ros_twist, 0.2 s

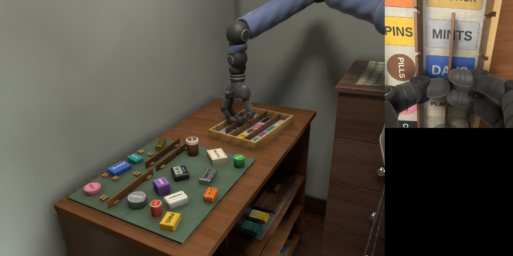R 659 -383 33, 0 -1 -100, 94 -33 0, 0, tips 0 -11 159, 15 9 160, -15 9 161. Camera 321 902 597, 36 -84 -40, -93 -36 -7

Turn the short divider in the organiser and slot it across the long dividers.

twist: {linear: {x: -0.001, y: -0.001, z: 0.070}, angular: {x: 0.00, y: 0.01, z: 0.09}}
gripper: {position: 0.000}
thumb: {thumb_x: 0.000, thumb_y: 0.010, thumb_z: -0.004}
index: {index_x: 0.000, index_y: -0.010, index_z: -0.004}
middle: {middle_x: 0.000, middle_y: -0.005, middle_z: -0.004}
